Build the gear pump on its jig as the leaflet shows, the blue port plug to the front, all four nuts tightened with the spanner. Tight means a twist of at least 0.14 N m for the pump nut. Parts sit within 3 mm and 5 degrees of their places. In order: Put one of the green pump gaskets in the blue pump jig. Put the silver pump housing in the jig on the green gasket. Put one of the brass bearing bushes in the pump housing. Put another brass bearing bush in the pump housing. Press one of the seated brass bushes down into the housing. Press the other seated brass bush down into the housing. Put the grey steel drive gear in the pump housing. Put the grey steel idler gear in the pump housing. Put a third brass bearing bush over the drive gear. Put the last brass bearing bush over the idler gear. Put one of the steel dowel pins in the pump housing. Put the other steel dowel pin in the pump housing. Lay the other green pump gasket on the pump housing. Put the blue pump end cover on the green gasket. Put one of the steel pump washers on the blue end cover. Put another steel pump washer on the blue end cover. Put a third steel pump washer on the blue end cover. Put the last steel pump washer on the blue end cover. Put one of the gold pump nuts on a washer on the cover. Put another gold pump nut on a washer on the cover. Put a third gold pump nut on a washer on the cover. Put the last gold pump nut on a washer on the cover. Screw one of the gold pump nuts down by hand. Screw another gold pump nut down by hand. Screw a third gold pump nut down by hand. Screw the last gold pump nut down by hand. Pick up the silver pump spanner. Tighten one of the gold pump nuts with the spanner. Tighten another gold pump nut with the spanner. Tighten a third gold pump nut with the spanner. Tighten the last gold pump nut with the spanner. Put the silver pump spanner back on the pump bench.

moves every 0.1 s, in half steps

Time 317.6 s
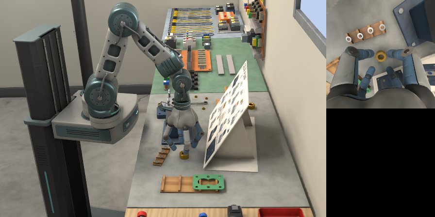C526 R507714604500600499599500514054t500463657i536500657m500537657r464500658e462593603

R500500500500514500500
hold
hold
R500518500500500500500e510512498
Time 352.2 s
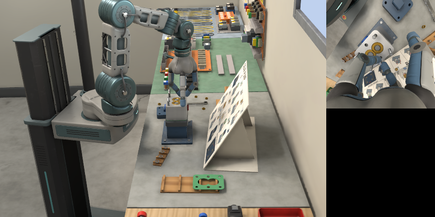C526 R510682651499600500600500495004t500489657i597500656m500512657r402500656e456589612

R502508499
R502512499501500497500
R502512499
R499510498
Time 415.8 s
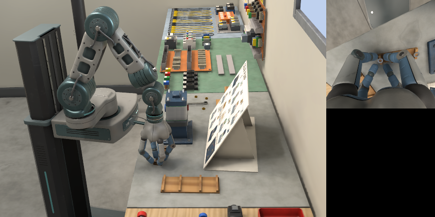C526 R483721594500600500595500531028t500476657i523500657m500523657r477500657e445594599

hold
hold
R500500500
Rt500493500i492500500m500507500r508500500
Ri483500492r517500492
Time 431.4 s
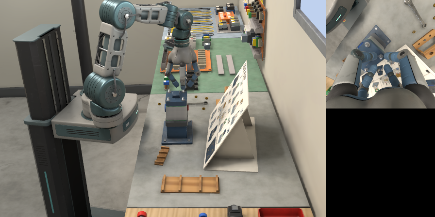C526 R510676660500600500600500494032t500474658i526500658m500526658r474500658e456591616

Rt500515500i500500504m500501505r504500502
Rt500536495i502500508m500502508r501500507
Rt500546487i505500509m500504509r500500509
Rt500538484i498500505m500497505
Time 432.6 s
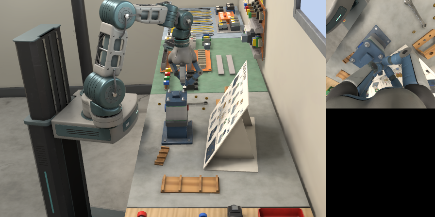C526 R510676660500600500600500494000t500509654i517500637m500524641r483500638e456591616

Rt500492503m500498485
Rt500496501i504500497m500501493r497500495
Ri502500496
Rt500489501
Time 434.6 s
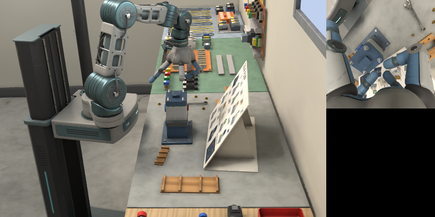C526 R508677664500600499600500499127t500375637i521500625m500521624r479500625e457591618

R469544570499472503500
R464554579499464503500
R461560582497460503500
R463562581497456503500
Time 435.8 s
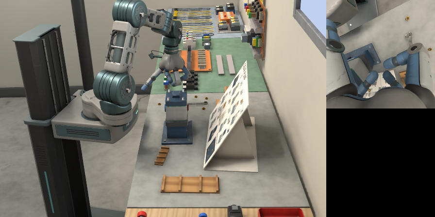C526 R499691685498600496595504532128t500374636i521500625m500521624r479500625e465595633

R501472508500482500500
R501464522500472500500
R501468537500464500500
R503496558498452501500
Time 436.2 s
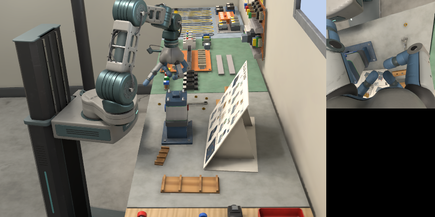C526 R499685689498600496587503550128t500374636i521500625m500521624r479500625e466594634

R506524569498444501500
R505544572498436501500
R501552567498432501500
R492558558498428501500
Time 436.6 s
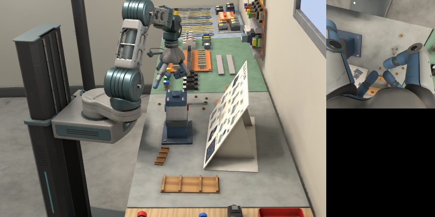C526 R500693704500600493555506583128t500374636i521500625m500521624r479500625e472599648

R481562552498426501500e504532555
R468562542498428501500e496526547
R456562534498430501500e491522545
R450566530498432501500
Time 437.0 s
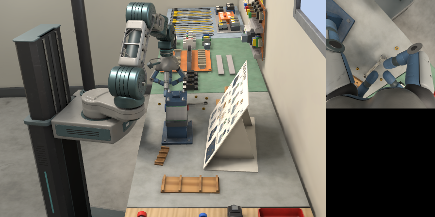C526 R494706713502600492504508600128t500374636i521500625m500521624r479500625e472605659

R446566527496436502500
R454560524497446503500
R466554523499458503500
R480542515500470500500
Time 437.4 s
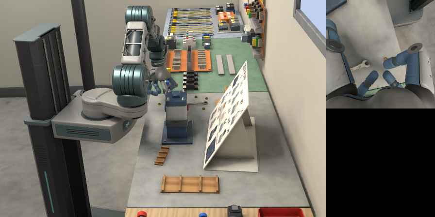C526 R484720719504599491463510592128t500374636i521500625m500521624r479500625e470610669

R489528509500482500500
R495514504500492500500
R501504502500498500500
hold
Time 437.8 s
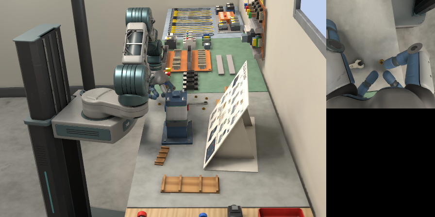C526 R483723720505599491455511589128t500374636i521500625m500521624r479500625e470612672

hold
R500516500500502500500
R500532500501504502500
R500536500
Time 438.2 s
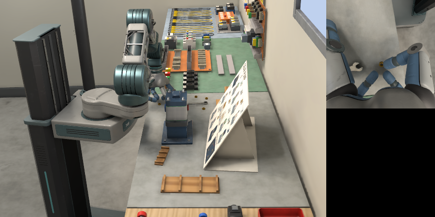C526 R483728720504599491457510590128t500374636i521500625m500521624r479500625e470614673

R500530500500502500500
R499518498
R500506500
hold
hold
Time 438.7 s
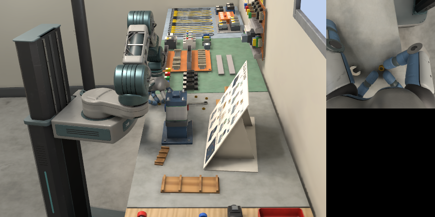C526 R483731720504599491457510590128t500374636i521500625m500521624r479500625e471616675

Ri494500502r506500502
hold
Ri494500502r506500502
Ri494500502r506500502
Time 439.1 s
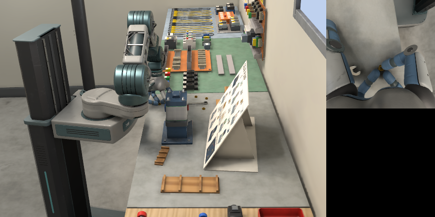C526 R483731720504599491457510590128t500374636i515500628m500521624r485500627e471616675

Ri493500502r507500502
Ri493500502r507500502
Ri493500501r507500501
Ri493500501r507500501
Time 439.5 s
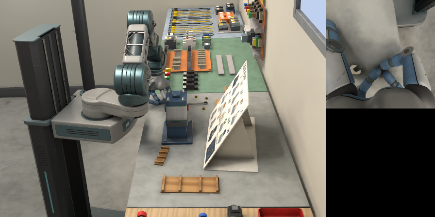C526 R483730720504599491457510590128t500374636i512500632m500521624r489500631e471616675

Ri493500501r507500501
Ri493500501r507500501
Ri493500501r507500501
Ri493500501r507500501
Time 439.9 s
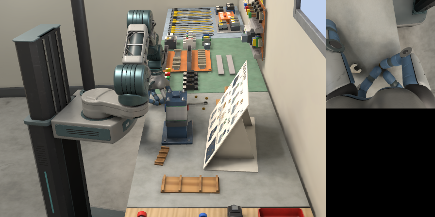C526 R483729720505600491457510590128t500374636i512500636m500521624r489500634e471615674

R501512497
R501498497
R500476496
R499442494498504501500e494474470
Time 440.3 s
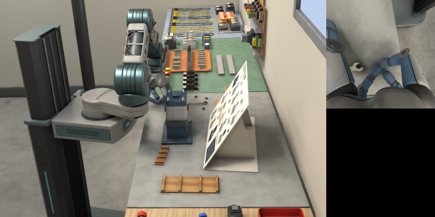C526 R483725720504599491457510590128t500374636i511500639m500521624r491500638e470614673

R501408491500508500500i493500501r507500501
R505392476500514500500
R509388461500516500500i493500501r507500500
R513392444500518500500i490500496
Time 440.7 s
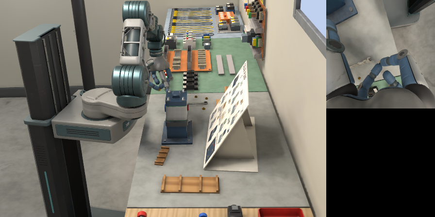C526 R484702714504600491466509594128t500374636i511500645m500521624r493500642e469603661

R514398431498522501500
R517406423498522501500i489500493
R518412416498522501500
R521422406498522501500
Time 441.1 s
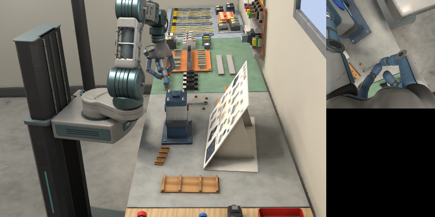C526 R488683697502600491482509598128t500374636i510500646m500521624r492500642e466593641

R520430400498522501500
R522438395498522501500
R523448390498522501500
R523468392497520499500
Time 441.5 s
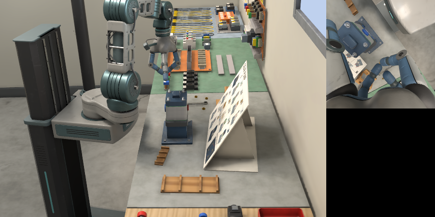C526 R492670675500600491498509600128t500374636i510500646m500521624r492500642e459589622

R521488402497516499500
R514516426498512501500e470500470
R510538452498508501500
R504540479
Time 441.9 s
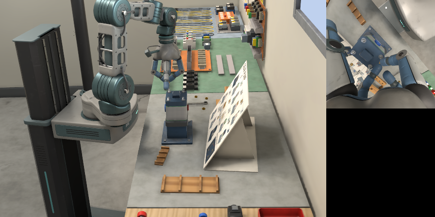C526 R495675661500600491505509599128t500374636i510500646m500521624r492500642e453588613

R504532494
R502518499
hold
R498500501
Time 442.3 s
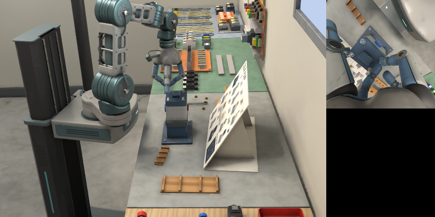C526 R495678661500600490506510599128t500374636i510500646m500521624r492500642e453588614

hold
hold
R503502501501502506500
R503504501500502511500
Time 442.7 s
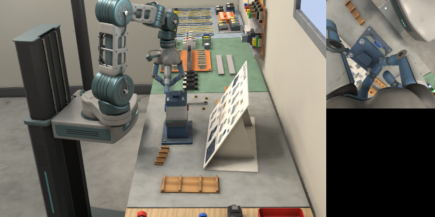C526 R495678661497600491506510599128t500374636i510500646m500521624r492500642e454588615

R504504500500500515500
R504502498500498515500
R504504498501500517500
R503504501501500517500
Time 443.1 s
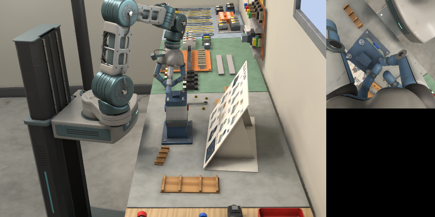C526 R496679661485598490504510599128t500374636i510500646m500521624r492500642e458590618

R504504500501500517500
R504506498502500514500
R502510499501500508500
R500512500
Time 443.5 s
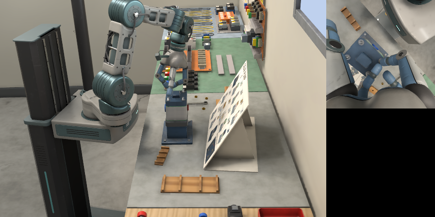C526 R496680661477597491503510599128t500374636i510500646m500521624r492500642e463591620

R500510500
R500510500
R500508500
hold
